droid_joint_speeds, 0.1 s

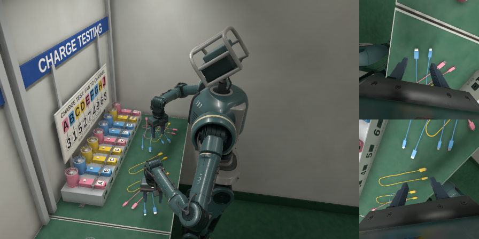R joints 53 44 -67 126 66 -101 115, 339 -154 160, 0 -1 -100, -66 -75 1, 57. L joints 9 61 -38 132 51 -91 150, 281 261 80, 0 0 -100, 99 11 0, 58. Torso joints 479. Base. Camera 116 1105 1068, 7 -84 -53, -99 -12 6

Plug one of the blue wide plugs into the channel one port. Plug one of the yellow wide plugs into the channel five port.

[0.08, 0.07, -0.21, -0.03, -0.04, 0.23, -1.77, 0.75, -0.05, -0.07, -0.06, -0.11, -0.12, 0.07, -0.02, 0.74, -0.001, 0.000, 0.000, 0.00]
